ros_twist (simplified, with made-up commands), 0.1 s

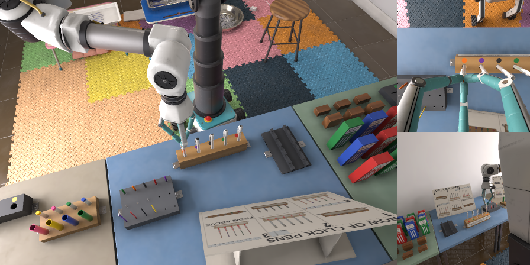R 449 -314 914, -1 -1 -100, 62 78 -1, 0, tips 0 -7 200, 5 4 200, -5 3 200. Camera 827 -406 1556, -50 20 -84, 43 90 -4

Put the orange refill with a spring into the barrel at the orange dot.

twist: {linear: {x: 0.000, y: 0.000, z: 0.000}, angular: {x: 0.00, y: 0.00, z: 0.00}}
gripper: {position: 0.002}
thumb: {thumb_x: 0.000, thumb_y: -0.015, thumb_z: 0.000}
index: {index_x: 0.013, index_y: 0.006, index_z: 0.000}
middle: {middle_x: -0.011, middle_y: 0.010, middle_z: 0.001}
